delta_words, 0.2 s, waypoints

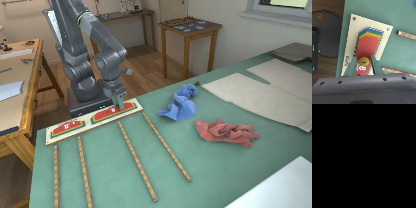R -214 481 622, 0 100 0, 73 0 -69, 36. Base. Camera 1302, -5 61 79, 100 8 0

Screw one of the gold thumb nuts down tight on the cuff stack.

R right 0 ccw 26 B500500500
